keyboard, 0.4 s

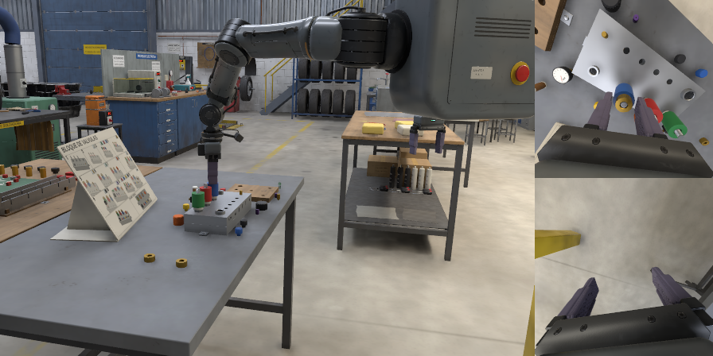R 564 280 1645, 0 100 0, -96 0 -29, 94. L -171 359 1489, 0 100 0, 17 0 -99, 41. Base. Camera 485, 0 23 97, 100 -2 0

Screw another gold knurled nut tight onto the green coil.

L> a1 r35 s12 q6
